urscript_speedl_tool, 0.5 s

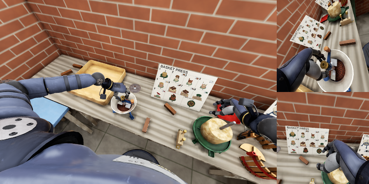R 375 469 231, -39 87 31, 63 0 78, 27, tips 15 18 125, 15 76 125, 6 44 74, -10 40 66, -21 39 60. L -111 609 381, -1 100 0, -98 -1 -21, 38, tips 15 -20 125, 24 -74 126, 6 -73 125, -10 -41 66, -22 -40 59. Base. Head 17 55. Camera 1568, 0 82 57, 100 0 0

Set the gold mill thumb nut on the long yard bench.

speedl(in_tool([0.000, 0.000, 0.000, 0.00, 0.00, 0.00]), a=5) # right
rq_move(183) # right
set_thumb([0.000, 0.000, 0.000]) # right
set_index([0.000, 0.000, 0.000]) # right
set_middle([0.000, 0.000, 0.000]) # right
set_ring([0.000, 0.000, 0.000]) # right
set_little([0.000, 0.000, 0.000]) # right
speedl(in_tool([-0.001, -0.002, 0.001, 0.00, 0.00, 1.72]), a=5) # left
rq_move(154) # left
set_thumb([0.000, 0.000, 0.000]) # left
set_index([0.000, 0.000, 0.000]) # left
set_middle([0.000, 0.000, 0.000]) # left
set_ring([0.000, 0.000, 0.000]) # left
set_little([0.002, 0.002, 0.001]) # left
set_base([0.000, 0.000, 0.000])
set_head([0.00, 0.00])
